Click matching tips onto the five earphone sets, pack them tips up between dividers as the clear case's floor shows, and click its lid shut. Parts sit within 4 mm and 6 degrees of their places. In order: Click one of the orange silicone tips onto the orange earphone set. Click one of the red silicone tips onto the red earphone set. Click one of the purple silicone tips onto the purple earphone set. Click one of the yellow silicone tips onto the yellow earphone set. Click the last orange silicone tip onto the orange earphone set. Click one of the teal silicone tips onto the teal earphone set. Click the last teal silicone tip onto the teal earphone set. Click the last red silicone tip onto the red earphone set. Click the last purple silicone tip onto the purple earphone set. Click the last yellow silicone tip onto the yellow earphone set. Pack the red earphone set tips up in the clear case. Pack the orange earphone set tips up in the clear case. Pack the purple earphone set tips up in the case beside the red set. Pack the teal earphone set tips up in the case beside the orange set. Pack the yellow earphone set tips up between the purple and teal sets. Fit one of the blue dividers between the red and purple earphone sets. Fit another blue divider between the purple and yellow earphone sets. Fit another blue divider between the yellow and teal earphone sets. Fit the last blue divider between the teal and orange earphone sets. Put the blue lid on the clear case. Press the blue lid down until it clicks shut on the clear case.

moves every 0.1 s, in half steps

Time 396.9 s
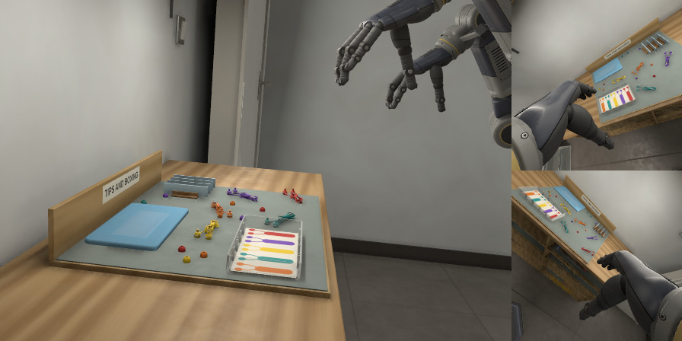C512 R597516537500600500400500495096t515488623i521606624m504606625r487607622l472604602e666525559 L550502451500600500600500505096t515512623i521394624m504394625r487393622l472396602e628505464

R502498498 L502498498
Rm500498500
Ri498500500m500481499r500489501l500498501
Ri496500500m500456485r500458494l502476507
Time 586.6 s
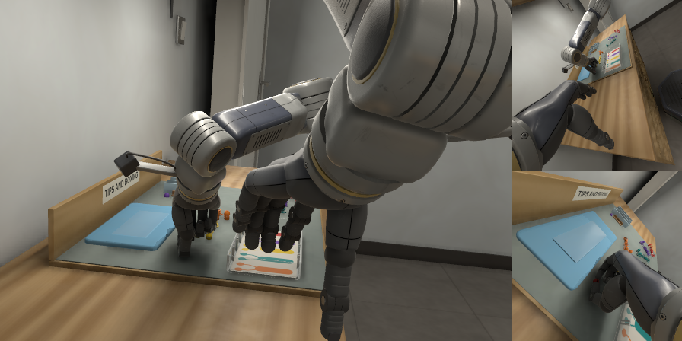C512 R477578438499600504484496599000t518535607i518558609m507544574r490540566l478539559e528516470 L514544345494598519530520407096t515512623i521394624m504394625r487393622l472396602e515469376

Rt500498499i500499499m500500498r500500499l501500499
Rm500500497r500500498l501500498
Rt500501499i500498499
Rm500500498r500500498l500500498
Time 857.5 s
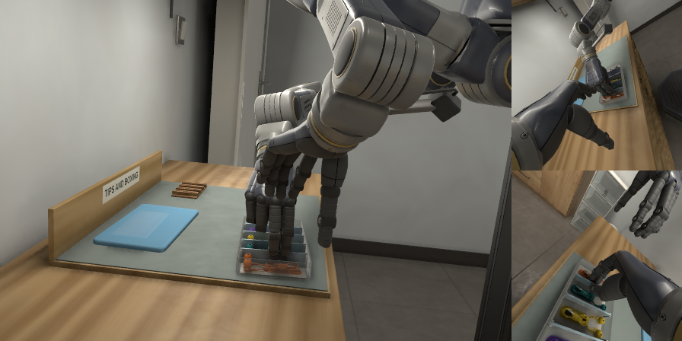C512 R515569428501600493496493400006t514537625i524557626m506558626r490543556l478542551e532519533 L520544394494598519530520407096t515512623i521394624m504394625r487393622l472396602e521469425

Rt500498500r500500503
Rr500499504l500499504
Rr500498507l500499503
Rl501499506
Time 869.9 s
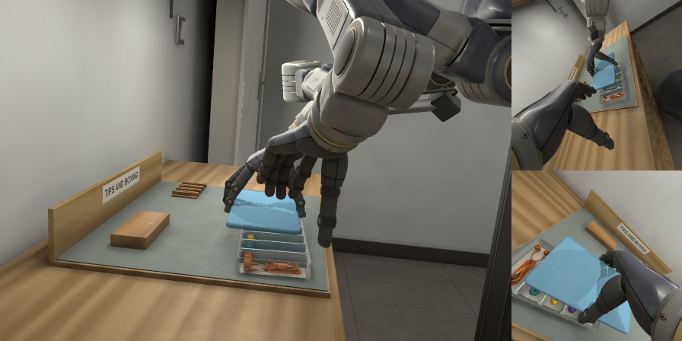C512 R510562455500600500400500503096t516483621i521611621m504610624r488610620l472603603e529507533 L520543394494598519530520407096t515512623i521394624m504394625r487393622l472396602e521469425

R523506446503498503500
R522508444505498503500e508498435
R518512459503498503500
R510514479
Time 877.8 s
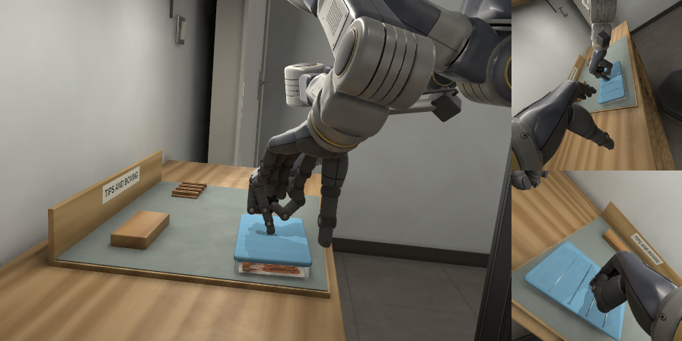C512 R511566445499600499400499491000t522544580i518545624m506544575r490540567l477539560e530508526 L520544394494598519530520407096t515512623i521394624m504394625r487393622l472396602e521469425

hold
R511498502i499504501
R511474502t499500500
R506442509502498500500e494468510
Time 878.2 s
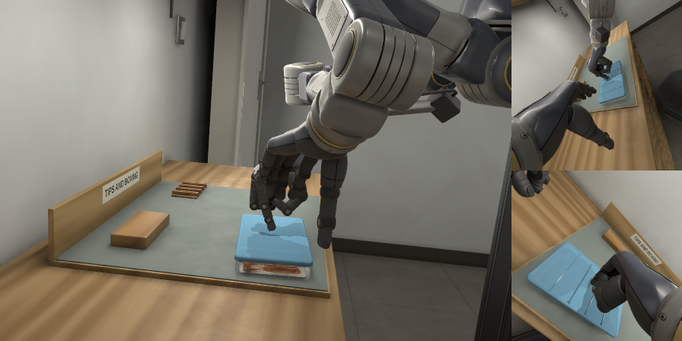C512 R513563445500600500400500491000t522544580i517549625m506544575r490540567l478539560e530508526 L519544393494598519530520407096t515512623i521394624m504394625r487393622l472396602e521469425

R507418523500496500500i500499500e492456520
R512424555500492500500i500497499e492466557
R515442587500488500500i500498500e496476593
R517458607500486500500e505482614
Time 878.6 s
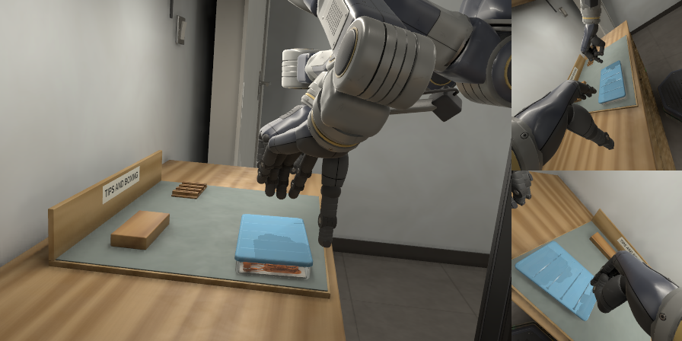C512 R515548459500600500401500484000t521544580i517548624m506544575r490540567l478539560e528500538 L520543394494598519530520407096t515512623i521394624m504394625r487393622l472396602e521469425

R521468614500484500500e517488623
R523470616500484500500i500501500e530490635
R522470616500484500500e546492635
R521472614500484500500e562498634
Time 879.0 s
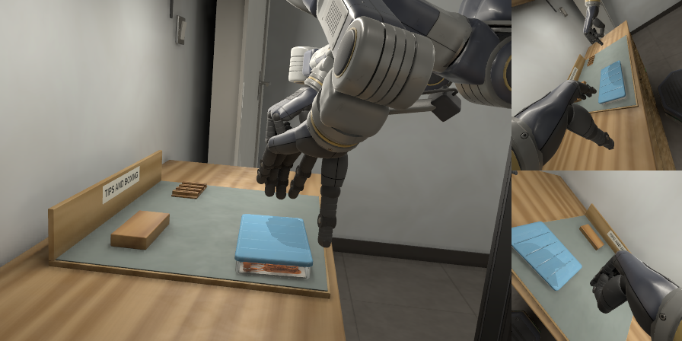C512 R519541484499600500404499472000t521544580i518545624m506544575r490540567l478539560e535498567 L520543394494598519530520407096t515512623i521394624m504394625r487393622l472396602e521469425

R520472608500484500500i500502501e576498622
R519476594502486500500i500502501
R514480575502490500500
R509490551500494498500
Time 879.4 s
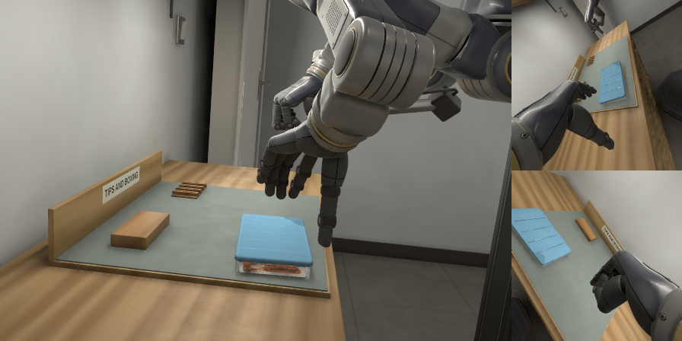C512 R522537503499600500407500463000t521544580i518547624m506544575r490540567l478539560e551498590 L520544394494598519530520407096t515512623i521394624m504394625r487393622l472396602e521469425

R505492534500496498500
R503494516
R503498503
hold
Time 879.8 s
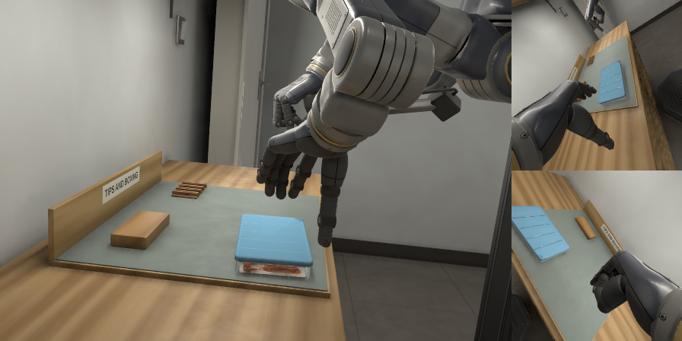C512 R523536506500600500408500462000t521544580i518547624m506544575r490540567l478539560e556499594 L520543394494598519530520407096t515512623i521394624m504394625r487393622l472396602e521469425

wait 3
Rt500501502i499504501
Rt499499515i498518504m500501511r500499504l500499501
Rt497483537i500533504m499514534r500501524l501497514
Rt495455541i501550500m498537547r498527550l499510538
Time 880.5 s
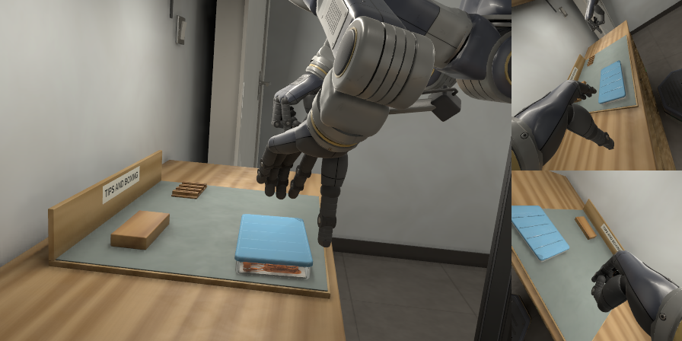C512 R523536506500600500408500462000t520542597i516563628m506545589r490538574l478537563e555499594 L520543394494598519530520407096t515512623i521394624m504394625r487393622l472396602e521468425

Rt496449527i503539497m498557537r498555550l495544546
Rt497461508i503524497m499550517r498564528l494566527
Rt499481498i503512497m500529502l496551506
Rr500519498l499526493
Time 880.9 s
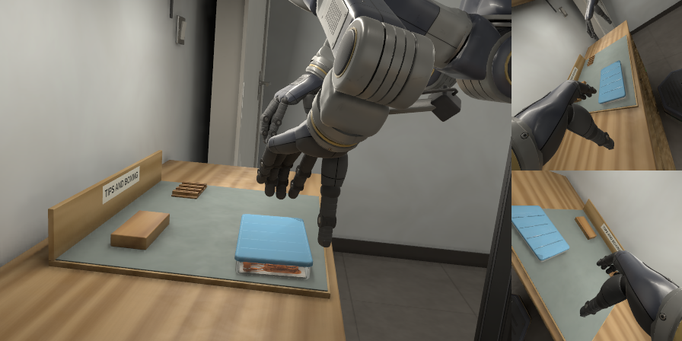C512 R523536506500600500408500462096t515491624i520602625m504603626r487601623l472595607e555499594 L520543394494598519530520407096t515512623i521394624m504394625r487393622l472396602e521468425

Rt500497499r500506499l500509495
Rm500501500
hold
Rl499504498
hold
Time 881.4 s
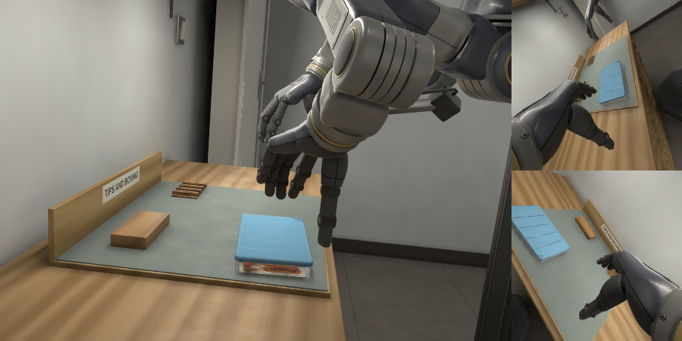C512 R523536506500600500408500462096t515488623i521605624m504606625r487606622l473602604e555499594 L520543394494598519530520407096t515512623i521394624m504394625r487393622l472396602e521468425

hold
hold
hold
hold
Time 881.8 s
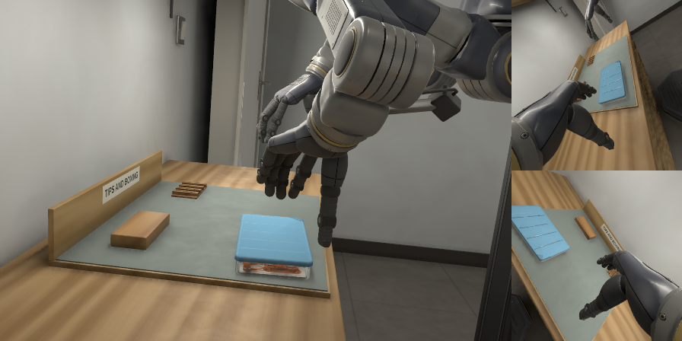C512 R523536506500600500408500462096t515488623i521605624m504606625r487606622l472605602e555499594 L520543394494598519530520407096t515512623i521394624m504394625r487393622l472396602e521468425

hold
hold
hold
hold
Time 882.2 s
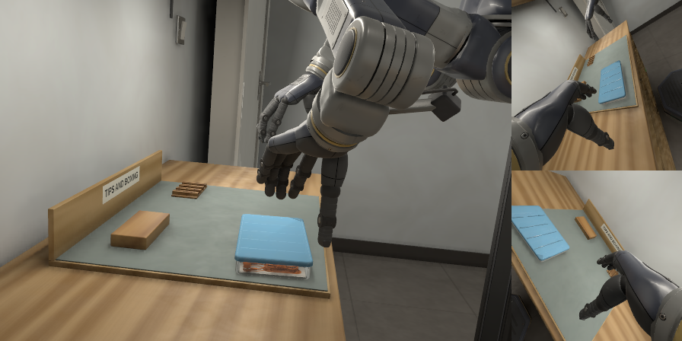C512 R523536506500600500408500462096t515488623i521605624m504606625r487606622l472605602e555499594 L520543394494598519530520407096t515512623i521394624m504394625r487393622l472396602e521468425

done
